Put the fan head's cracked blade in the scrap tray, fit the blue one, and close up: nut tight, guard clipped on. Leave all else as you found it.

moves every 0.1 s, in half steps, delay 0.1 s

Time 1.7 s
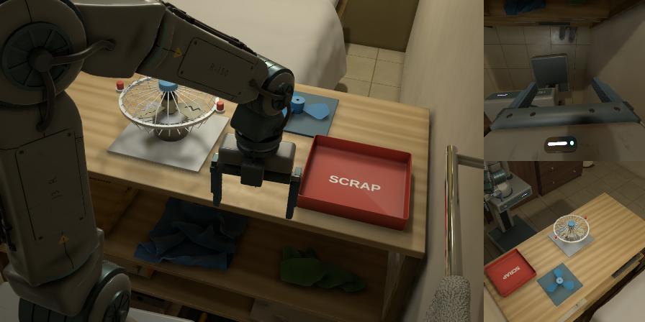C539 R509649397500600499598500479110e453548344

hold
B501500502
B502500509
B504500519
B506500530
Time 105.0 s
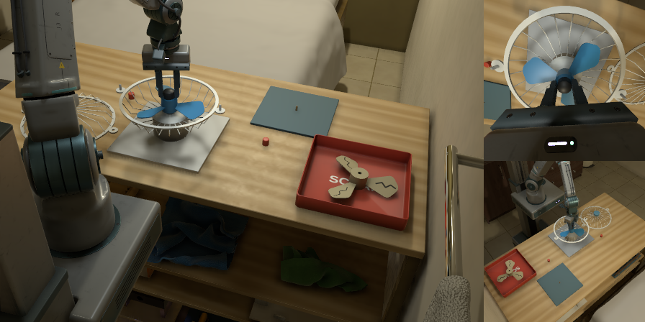C539 R459674522500600500400500498028e417561466

R498502499500500500518
hold
R500500500
hold
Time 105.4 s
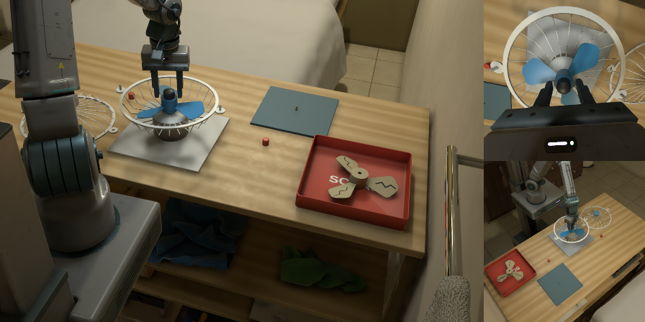C539 R459674522500600500400500498046e417561466

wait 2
R500472500
R497446501500498500500
R484438502500488500500
R465452505499476502500
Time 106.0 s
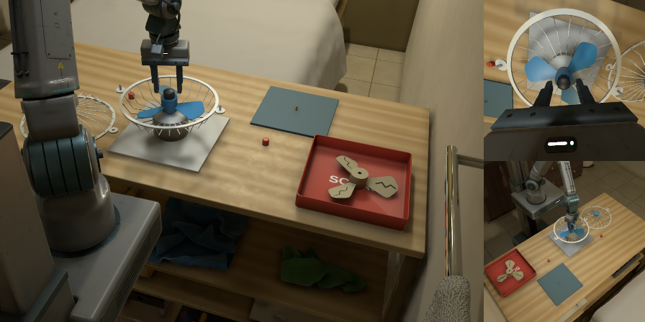C539 R458668522500600500400500497046e417559461

R432474515499464502500
R406494521500456500520
R389512522500452500500
R386522522500450500500
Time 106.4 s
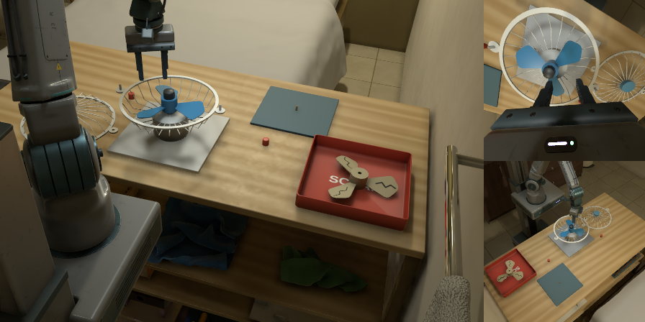C539 R447663525500600500403500476057e415557457

R386526522500448500500
R385526524500448500500
R385526524500450500500
R388528524500450500500
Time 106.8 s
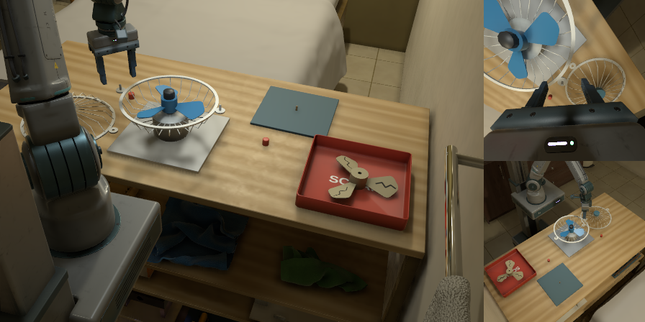C539 R421668529500600500420500440066e407559459

R388530524500448500500
R389534522500448500500
R396544522502450501500
R407554520502452501500
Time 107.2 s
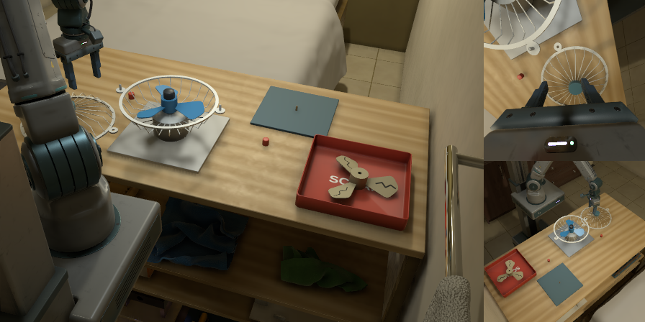C539 R399675534501600500446500416066e399564464

R435560514500460500500
R463554509500470500500
R486534503501484503500
hold
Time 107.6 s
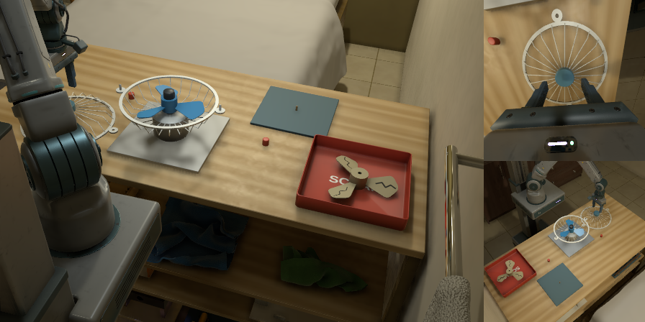C539 R388685536501600500467500405066e395569469

R501500498
hold
hold
hold
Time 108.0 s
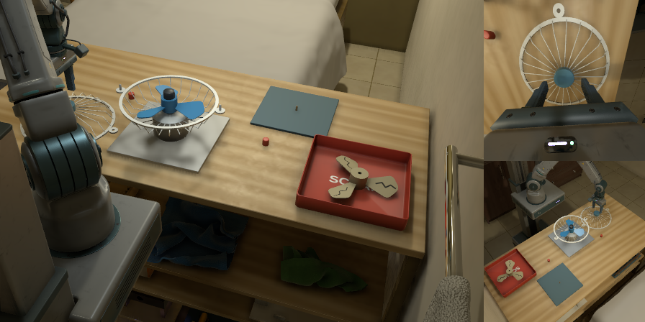C539 R387687536500600500470500405066e395570470

hold
R500518500
R502536501
R502546501499500497500
R501542498
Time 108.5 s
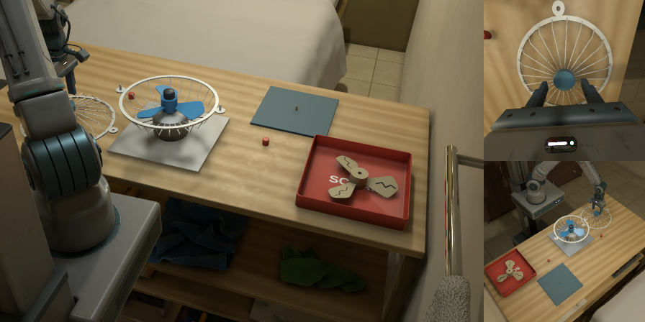C539 R388692536500600500470500405066e394572473

R498526499
hold
hold
R501498498500500500460
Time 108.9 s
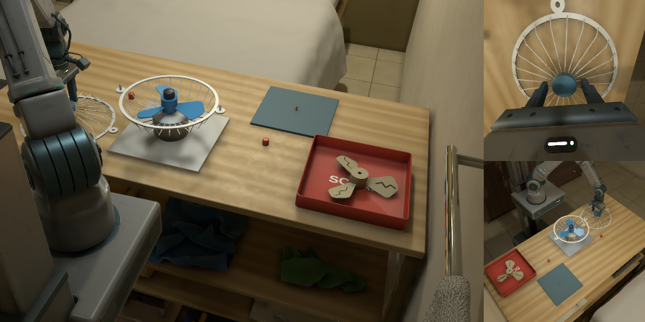C539 R388695536501600500470500405066e393574475

R500498500500500500460
R500500500500500500460
R500500500500500500490
R500500500500500500490
R500500500500500500490
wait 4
R500470500
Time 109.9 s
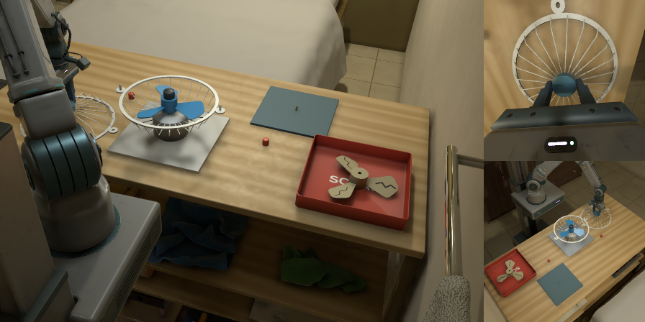C539 R388695536501600500470500405047e393574475

R500440500
R500406500
R501390498
R501382498
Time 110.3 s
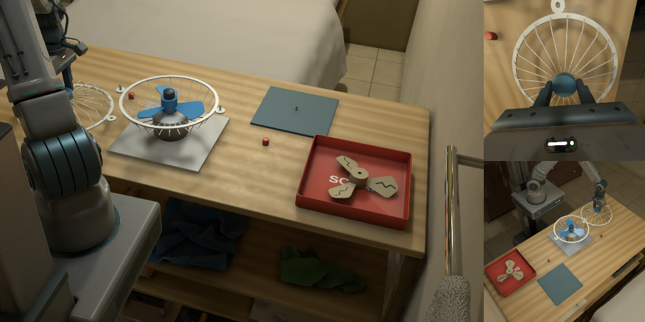C539 R387680536501600500470500405047e396567467

R507388497
R525402495
R550418490
R580438484
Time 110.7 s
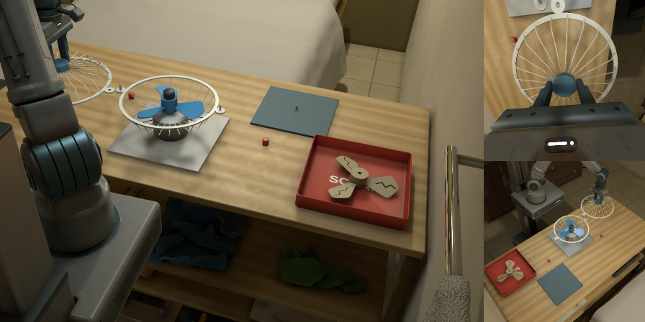C539 R392660535501600500470501405047e402560458

R600456480
R611474478
R614484478
R615492476
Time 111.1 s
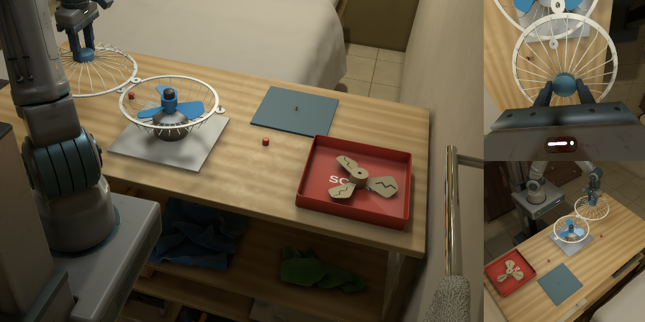C539 R413653531500600500470500405047e412555452

R615496476
R617500477
R617500477
R617500477
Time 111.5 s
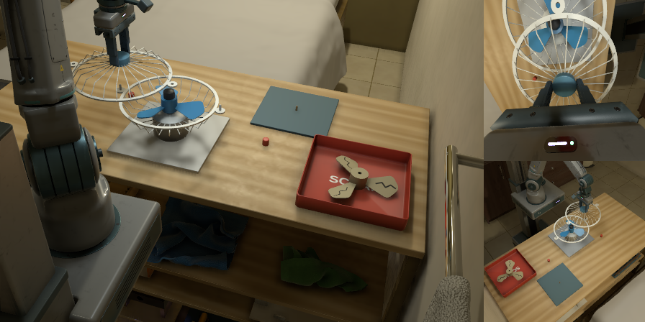C539 R436653527500600500470500405047e419554450

R612502476
R600512480
R583526484
R553536490
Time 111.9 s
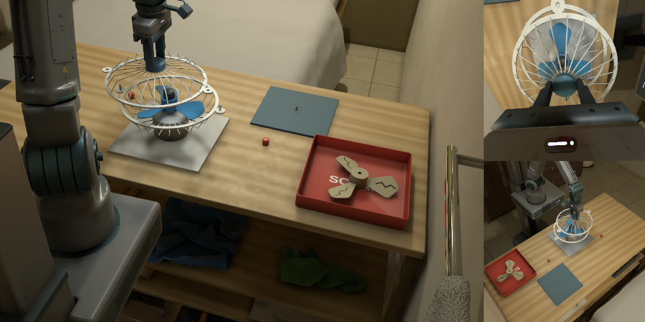C539 R456656523500600500470500405047e424554452

R525538495
R506526499
hold
hold
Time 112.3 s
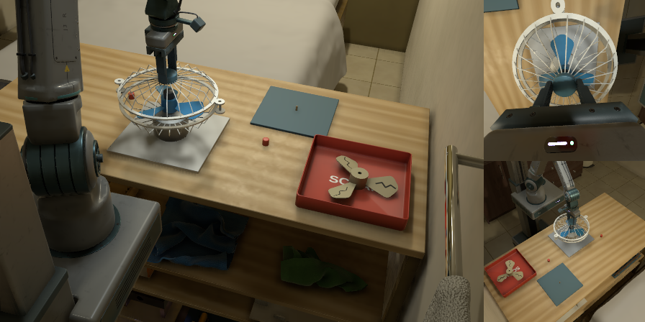C539 R459661522500600500470500405047e425556456

hold
hold
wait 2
R500506500500498500500e494504506
R503512499
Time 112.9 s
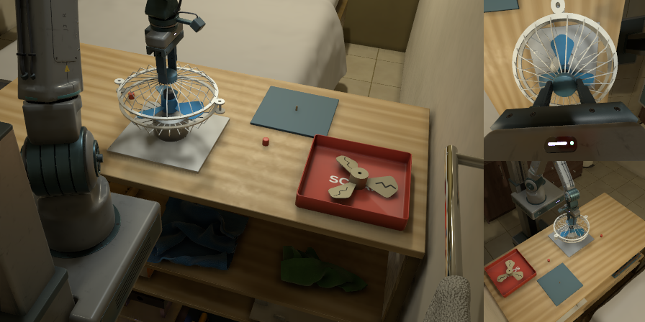C539 R459661522500600500470500405047e425556456

R501518498
R500518500
R500520500
R500520500
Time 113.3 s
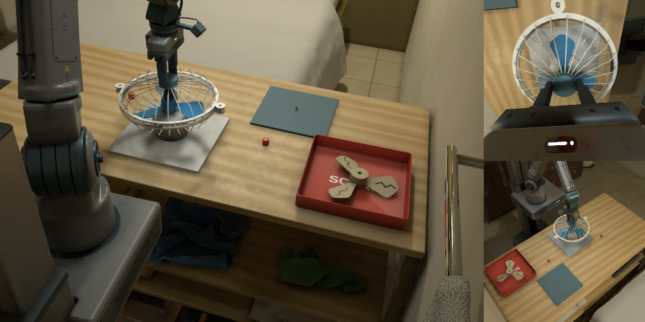C539 R459665522500600500471500404047e424557458

hold
R500504500
R500502500
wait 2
R500502500500500500519
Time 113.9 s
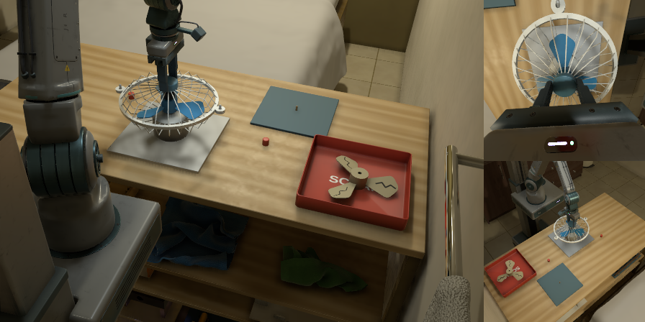C539 R459666522500600500471500404047e424557459

hold
hold
hold
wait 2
R500474500
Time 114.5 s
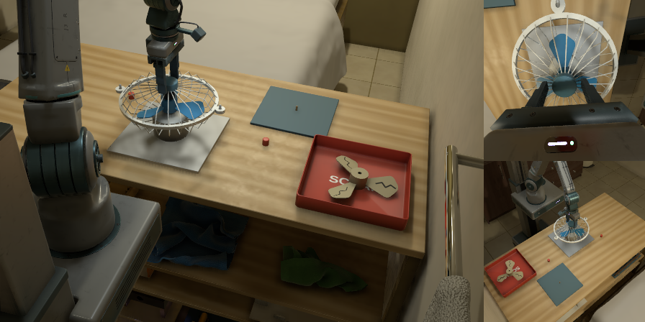C539 R459667522500600500471500404066e424557459

R499450502
R491442513
R477458530
R458482556
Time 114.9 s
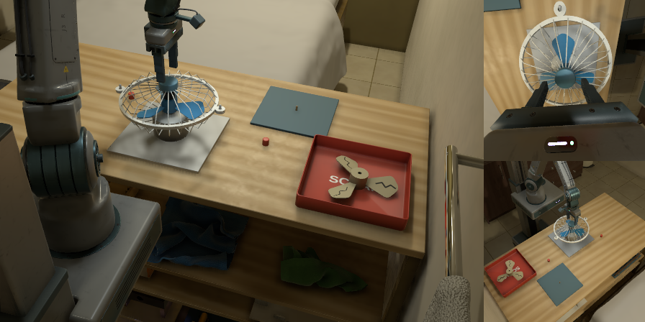C539 R458657525500600500471500404066e424556456

R444504576500500500472
R435520586
R434530591
R434536588
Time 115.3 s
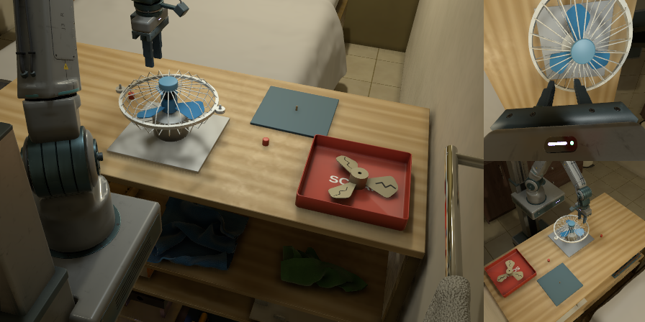C539 R447659539501600500470500404038e420560463

R435540586
R437548583
R442556579
R448570571
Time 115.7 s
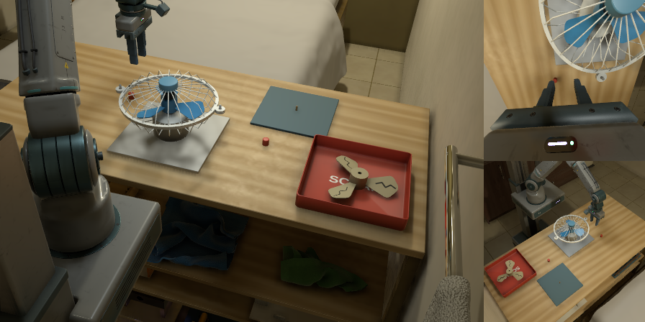C539 R433669557501600500470500404038e413573481

R455582564
R466596547
R476600532
R490588515
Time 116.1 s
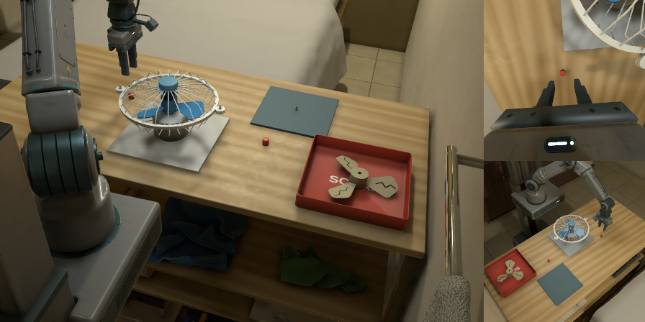C539 R425688567501600500470500404038e409586492

R496566507
R502536501
R503514499
hold
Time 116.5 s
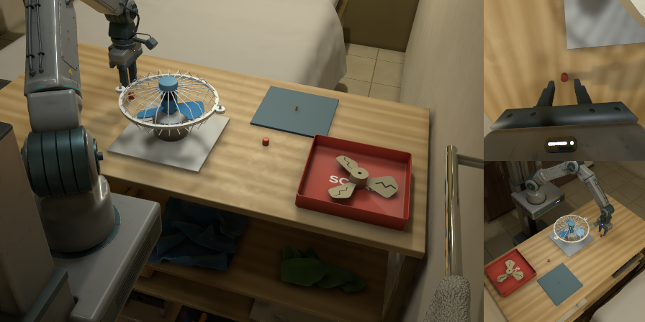C539 R425697568501600500470500404038e409590496

hold
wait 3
R500518500
R500534500
R500546500499500502500
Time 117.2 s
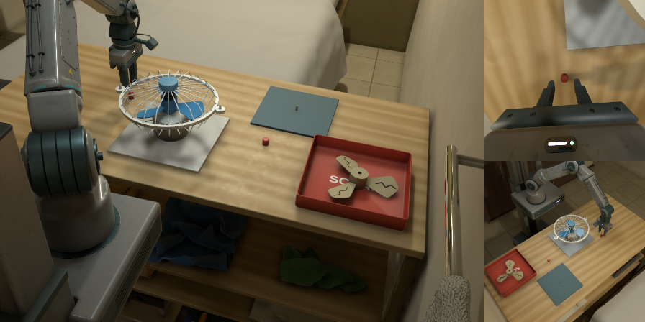C539 R425699568501600500470500404038e409592497

R499540502
R498524499
R498510499
hold
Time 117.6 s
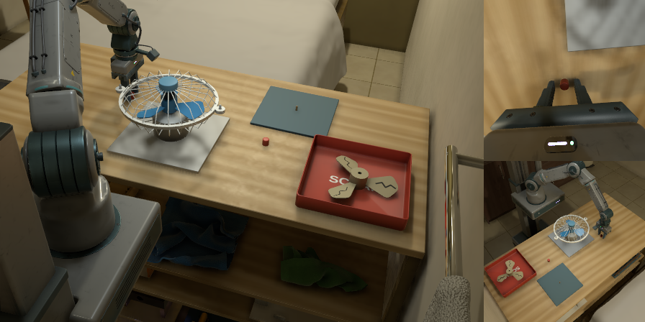C539 R425705568500600500470500404038e410595499

R500498500500500500462
hold
hold
hold
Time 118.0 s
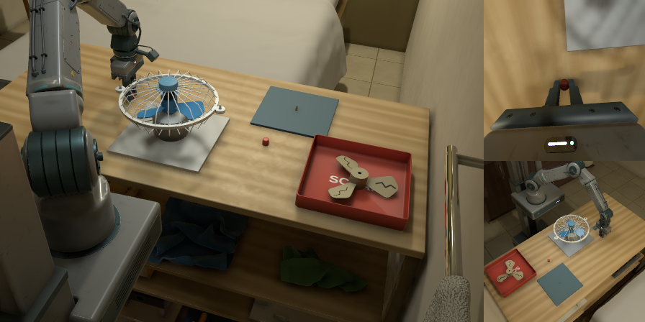C539 R425705568500600500470500404017e410595499

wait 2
R501474496
R501446491
R502420472
R502414453
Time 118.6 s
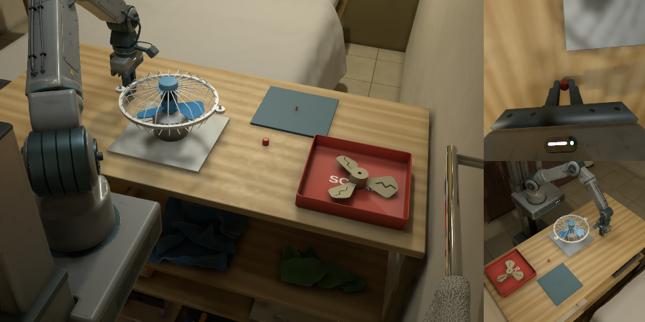C539 R425698567500600500470500404017e409589494

R503412435
R502418425
R502426417
R505430414
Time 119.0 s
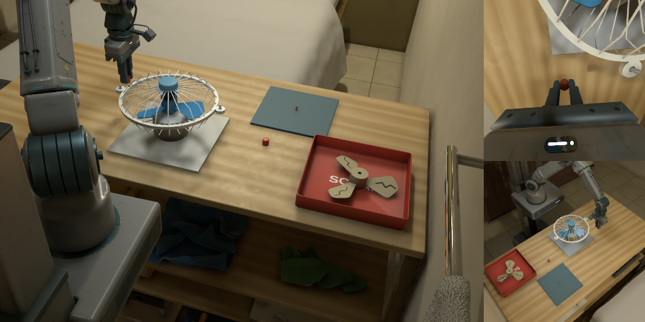C539 R425682554500600500470500404017e410573480

R505432414
R502438417
R502458432
R503482449
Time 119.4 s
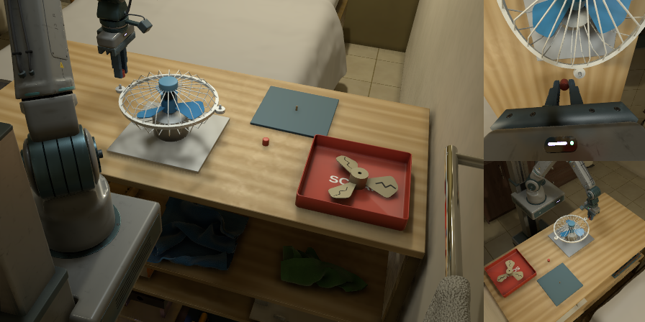C539 R426669538500600500471500404017e412561464

R502508472
R501524488
R498522499
hold
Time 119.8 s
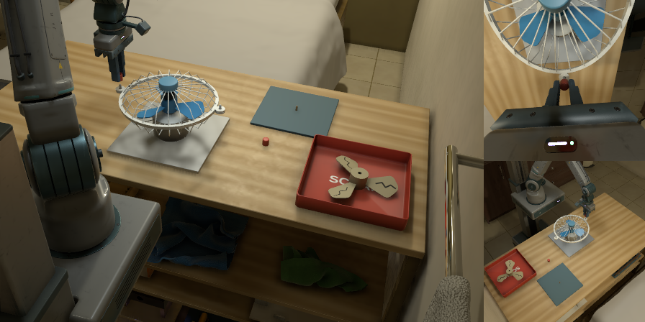C539 R426670532500600500471500404017e412560463

R500502500
hold
hold
hold
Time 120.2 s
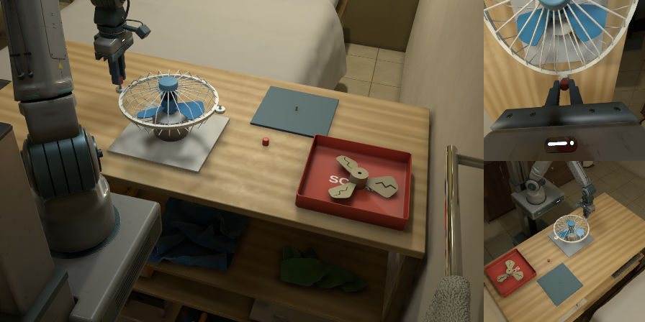C539 R426671532500600500470500404017e412560463

hold
R500506500
R499514502
R499520502
R500520500
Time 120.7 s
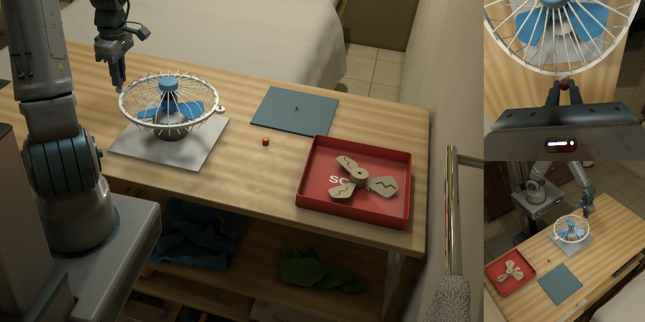C539 R426673532500600500471500404017e412561463

R501514498
hold
hold
R500502500500500500521
hold
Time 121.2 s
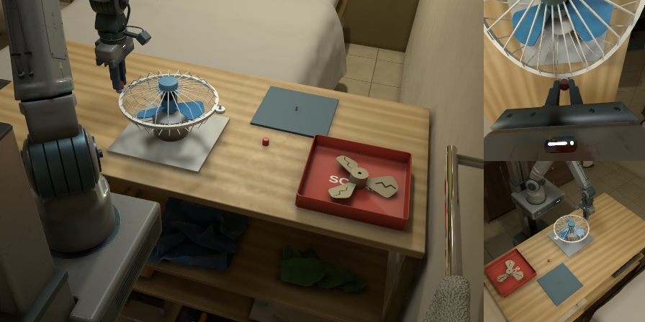C539 R426675532500600500470500404017e412562465

hold
hold
R500498500
R500486500
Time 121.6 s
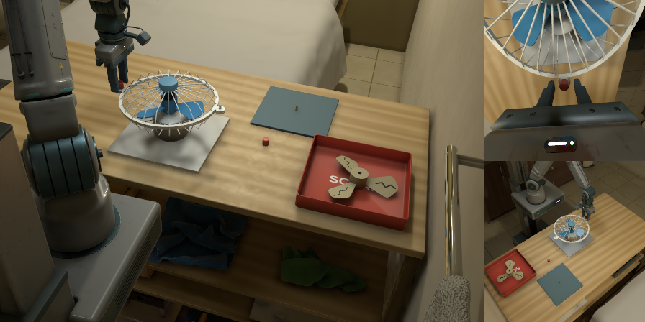C539 R426675532500600500470500404038e412562465

R500476500
R501470498
R501474498
R502484501
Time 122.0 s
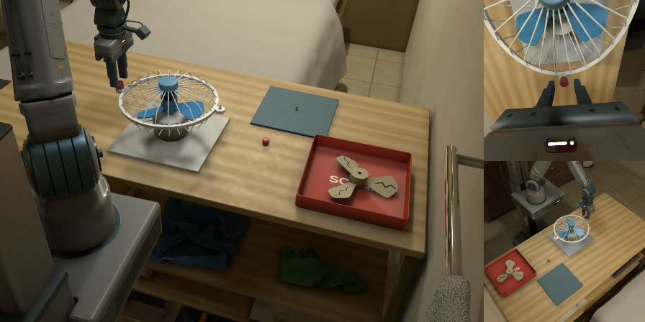C539 R426670532500600500470500404038e412560462

hold
hold
R500500500500500500462
hold
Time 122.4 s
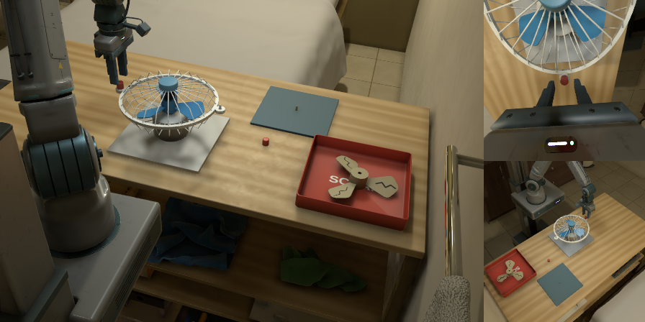C539 R427670532500600500470500404021e412560462

hold
hold
hold
R500508500
R500516500
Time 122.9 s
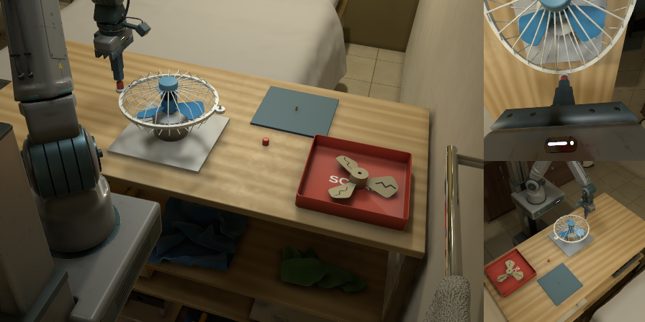C539 R426670532500600500470500404000e412560462

R500516500
hold
hold
R500512500
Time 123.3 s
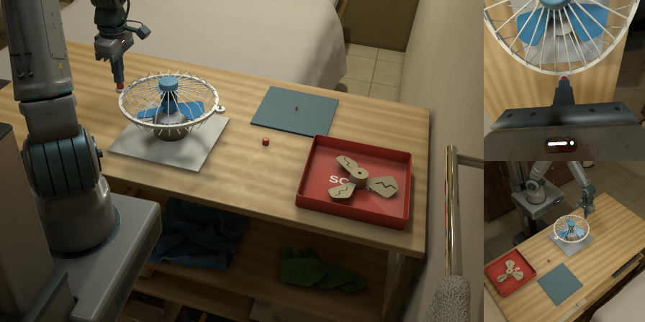C539 R426671532500600500470500404000e412560463

R500518500
R500526500
R500532500
hold
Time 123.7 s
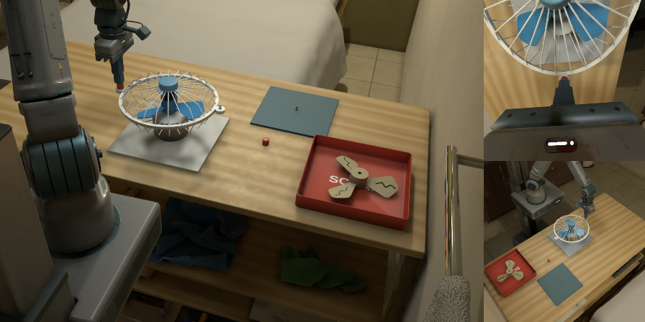C539 R426672532500600501470501404000e412561464

hold
R500502500
R504474498
R517444497
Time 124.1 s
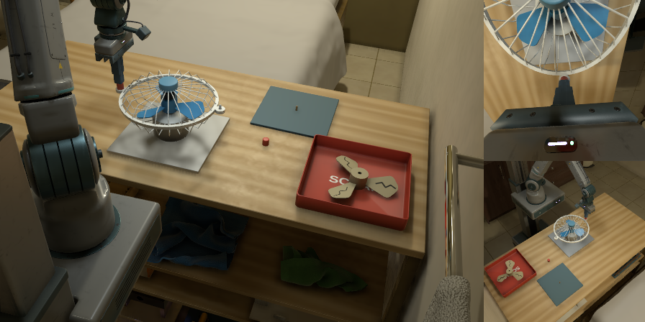C539 R427671533500600500470500404000e412560462

R537424491
R568436488e522482471
R593458483
R610480480
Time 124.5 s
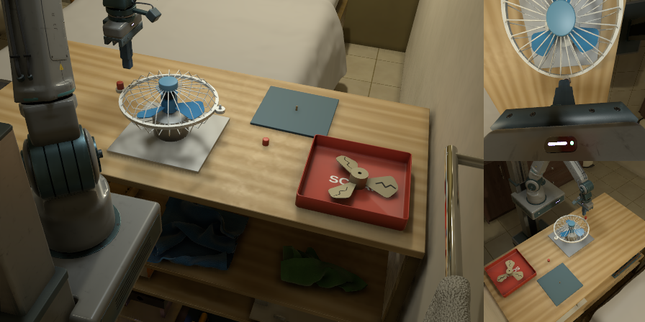C539 R438658530500600500471500404000e417557457

R617496480500502500538
R617508480
R617514480
R615516479
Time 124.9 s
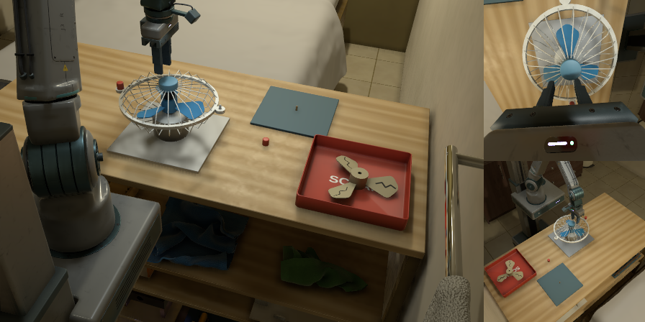C539 R458658527499600500470500405038e422557458

R615520479
R614520480
R614522480499500497500
R614528480
